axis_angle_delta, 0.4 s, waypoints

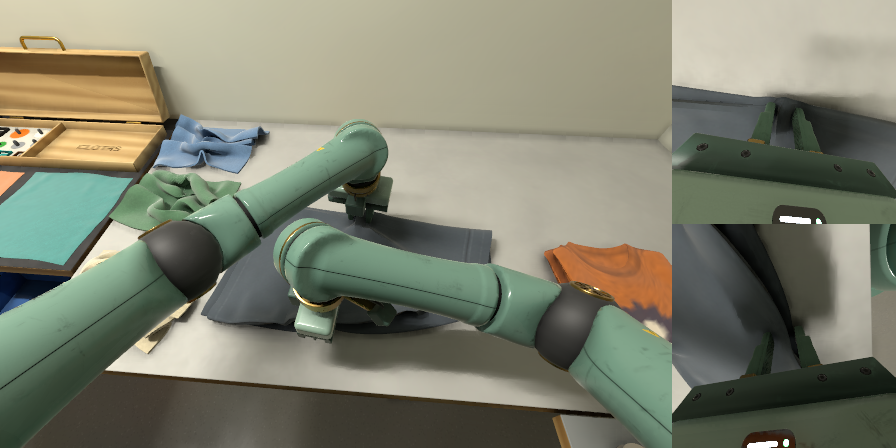R 397 44 816, 15 -3 -99, -98 12 -15, 31. L 627 2 819, 25 -5 -97, -17 -99 0, 26. Base. Head 6 49. Camera 169 8 1306, 66 6 -75, 10 -100 0

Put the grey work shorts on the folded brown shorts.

right position: 0.8 -0.1 -0.2; rotation: -0.07 -1.00 -0.06 3.1; gripper: 1.9
left position: 0.1 0.0 -0.3; gripper: 1.5
base: 0.0 0.0 0.0
